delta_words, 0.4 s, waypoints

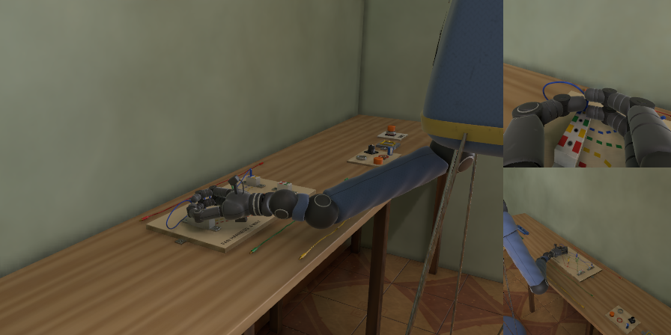R -166 536 1329, -94 13 32, 30 -11 95, 0, tips 0 -13 158, 15 5 159, -15 9 160. Base. Camera 604, 0 31 95, 100 0 0

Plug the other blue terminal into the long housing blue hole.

R right 4 down 7 tipaway 0 open 1t500506496i500496497m500494497 B500500500
